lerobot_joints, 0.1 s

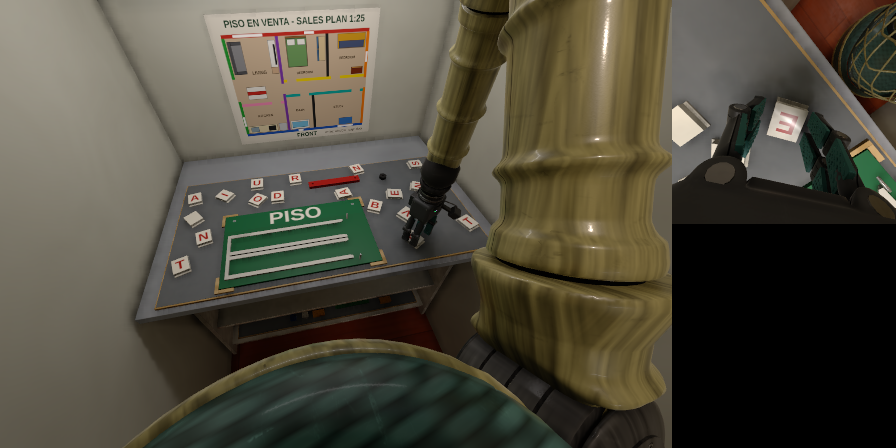R joints 144 14 -28 131 26 -13 -72, 478 -472 45, 0 0 -100, -27 96 0, 57. Torso joints 633. Head -25 48. Camera 122 -34 650, 61 -28 -74, -42 -91 0
{"j1.pos": 144.3, "j2.pos": 14.3, "j3.pos": -27.9, "j4.pos": 130.8, "j5.pos": 26.4, "j6.pos": -12.6, "j7.pos": -72.4, "grip.pos": 51, "t1.pos": 632.9, "pan.pos": -25.0, "tilt.pos": 48.0}

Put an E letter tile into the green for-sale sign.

{"j1.pos": 144.1, "j2.pos": 14.1, "j3.pos": -27.5, "j4.pos": 130.9, "j5.pos": 26.7, "j6.pos": -12.3, "j7.pos": -72.0, "grip.pos": 51, "t1.pos": 632.8, "pan.pos": -24.9, "tilt.pos": 48.0}
